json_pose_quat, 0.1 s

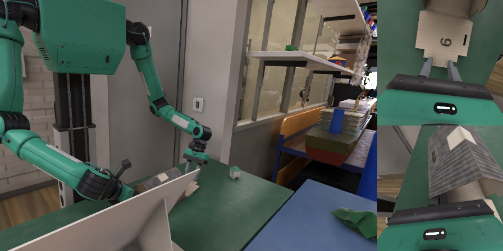R 467 31 35, -17 80 -57, 98 20 -2, 1. L 466 310 22, 8 -34 -94, -98 -19 -1, 39. Base. Camera 1081 -341 488, -69 69 -24, 69 72 7
{"right": {"position": [0.467, 0.031, 0.035], "rotation": [0.363, -0.565, -0.684, -0.286], "gripper": 0.001}, "left": {"position": [0.466, 0.310, 0.022], "rotation": [0.108, 0.760, -0.625, 0.139], "gripper": 0.039}, "base": [0.000, 0.000, 0.000]}

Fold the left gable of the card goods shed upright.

{"right": {"position": [0.466, 0.031, 0.033], "rotation": [0.361, -0.565, -0.686, -0.283], "gripper": 0.000}, "left": {"position": [0.468, 0.306, 0.040], "rotation": [0.108, 0.761, -0.625, 0.139], "gripper": 0.034}}
